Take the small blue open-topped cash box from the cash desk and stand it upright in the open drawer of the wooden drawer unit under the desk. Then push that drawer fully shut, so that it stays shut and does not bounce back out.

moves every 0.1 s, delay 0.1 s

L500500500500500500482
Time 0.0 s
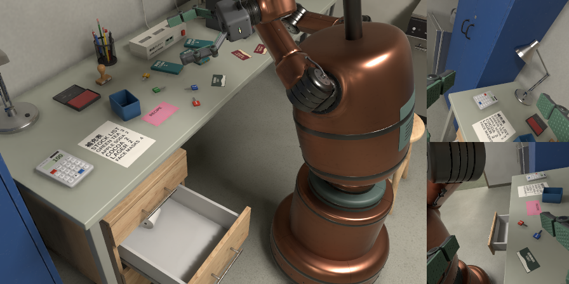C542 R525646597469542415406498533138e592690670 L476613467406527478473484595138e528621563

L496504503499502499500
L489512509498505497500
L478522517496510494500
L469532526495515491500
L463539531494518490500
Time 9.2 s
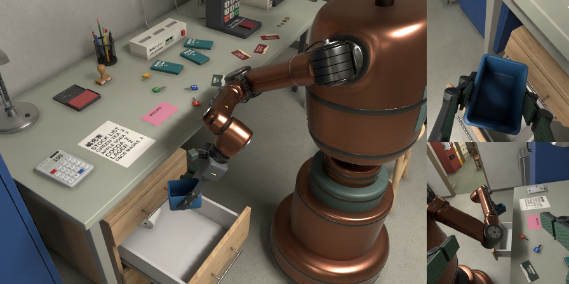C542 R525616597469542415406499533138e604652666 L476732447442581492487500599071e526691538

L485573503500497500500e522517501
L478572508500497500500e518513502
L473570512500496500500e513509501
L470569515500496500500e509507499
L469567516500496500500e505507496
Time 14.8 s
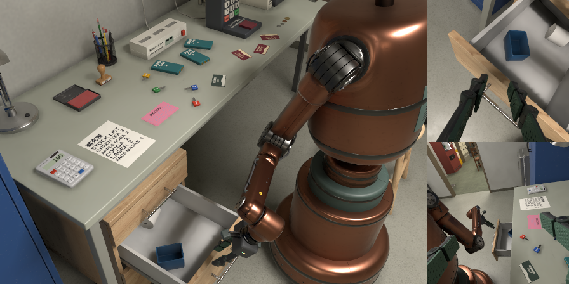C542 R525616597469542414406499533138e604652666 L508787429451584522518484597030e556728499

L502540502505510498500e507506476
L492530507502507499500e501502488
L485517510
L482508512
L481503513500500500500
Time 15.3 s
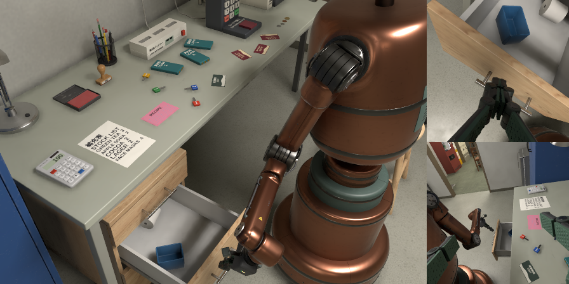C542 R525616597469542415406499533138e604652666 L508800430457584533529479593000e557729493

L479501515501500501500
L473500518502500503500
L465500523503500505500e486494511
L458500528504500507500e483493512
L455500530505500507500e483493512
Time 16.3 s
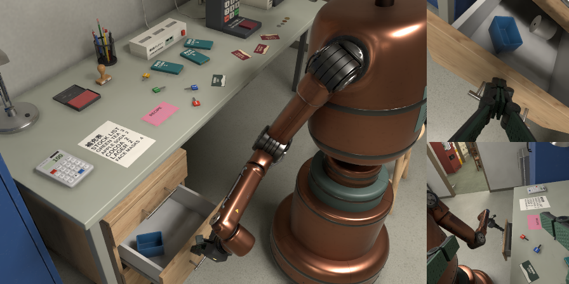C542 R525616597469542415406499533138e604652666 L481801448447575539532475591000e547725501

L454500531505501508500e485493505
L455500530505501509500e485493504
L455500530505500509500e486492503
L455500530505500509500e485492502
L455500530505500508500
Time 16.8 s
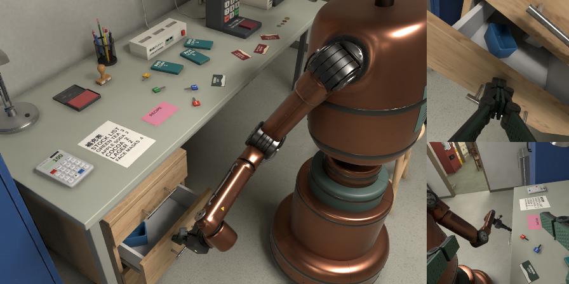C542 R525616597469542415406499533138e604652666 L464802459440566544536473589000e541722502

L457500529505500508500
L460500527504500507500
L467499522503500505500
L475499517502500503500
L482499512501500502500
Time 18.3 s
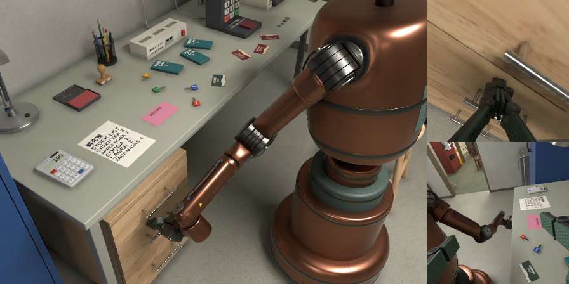C542 R525616597469542414406499533138e604652666 L442802474433557548539471587000e534718501

L502499498500500500540
L512497491500500500540
L525494483500500500540
L538491475500500500540e516508502
L545486471501500500540e518509502
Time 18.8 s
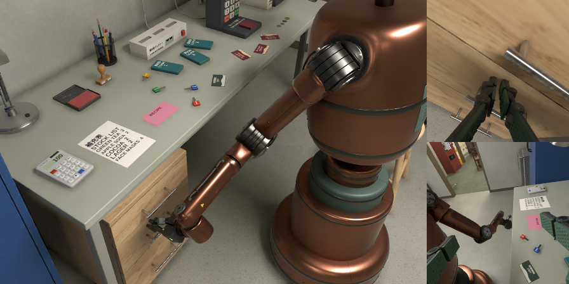C542 R525616597469542414406499533138e604652666 L447801471433557548539471587016e537720502

L546480469501500500540e517508502
L546474470501500500540e517508502
L545470470500500500540e515507502
L543468472500500500540e513506500
L538470476500501501540e511505498
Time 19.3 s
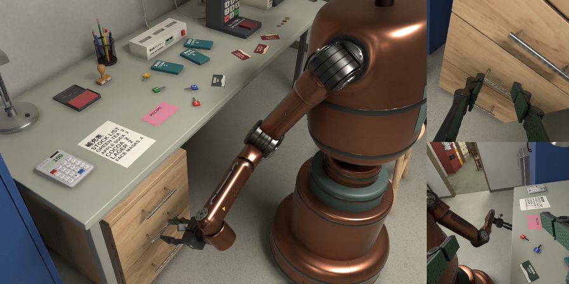C542 R525616597469542414406499533138e604652666 L465792459433557548538471588061e543723503

L531475480501501501534
L520484487
hold
hold
L501499499500500500500
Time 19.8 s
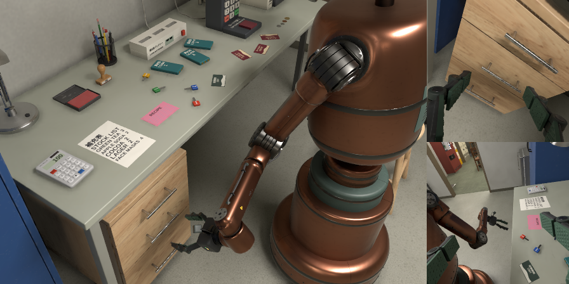C542 R525616597469542414406499533138e604652666 L474785453433556548539471587100e546724502

hold
hold
hold
hold
hold
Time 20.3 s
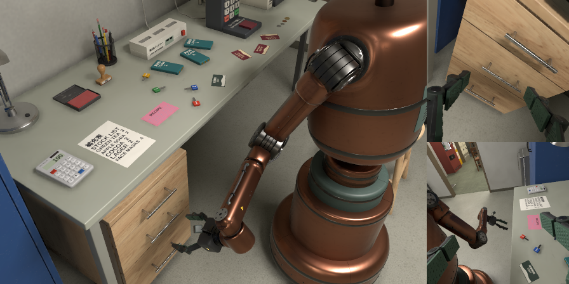C542 R525616597469542414406499533138e604652666 L474785452433556548539471588100e546724502

hold
hold
hold
hold
hold
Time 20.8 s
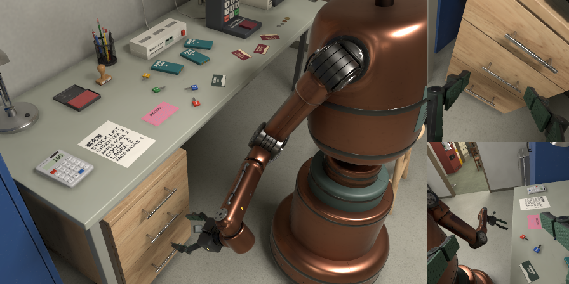C542 R525616597469542414406499533138e604652666 L474785452433556548539471587100e546724502

done
